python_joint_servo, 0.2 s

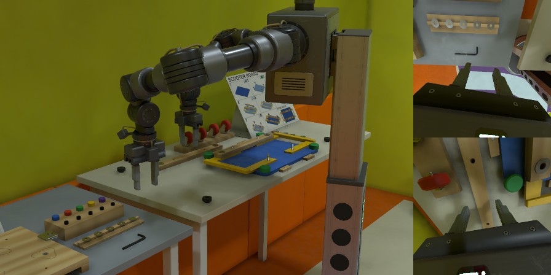R joints 78 25 -106 88 -69 -10 -95, 519 -201 68, 0 0 -100, -92 38 0, 58. L joints 84 68 -103 111 -73 -8 -80, 410 460 142, 0 0 -100, -53 -85 0, 49. Torso joints 854. Base. Camera -247 1898 727, 30 -91 -28, -95 -31 0
right.servo_j([1.369, 0.435, -1.846, 1.536, -1.203, -0.167, -1.652])
right.gripper.move(0.058)
left.servo_j([1.474, 1.192, -1.800, 1.933, -1.282, -0.144, -1.400])
left.gripper.move(0.049)
torso.move(0.854)
base.move(0.000, 0.000, 0.000)

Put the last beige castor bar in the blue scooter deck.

right.servo_j([1.327, 0.420, -1.861, 1.476, -1.162, -0.182, -1.687])
left.servo_j([1.474, 1.191, -1.800, 1.932, -1.282, -0.143, -1.400])
